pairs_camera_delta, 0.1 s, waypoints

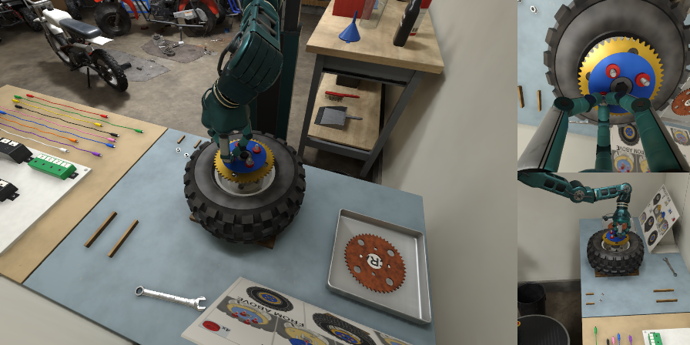R -66 -46 554, -1 64 77, 82 45 -35, 7, tips 0 -12 152, 10 6 152, -11 6 151. Base. Camera 615, 1 -64 -77

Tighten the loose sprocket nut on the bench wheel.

position x=+0 y=-1 z=-2 rotation rx=-0.1 ry=+4.8 rz=+5.8 grip=-2 thumb thumb_x=+0 thumb_y=+17 thumb_z=-10 index index_x=-23 index_y=-13 index_z=-16 middle middle_x=+22 middle_y=-13 middle_z=-15 | base forward=+0 left=+0 turn_left=+0.0
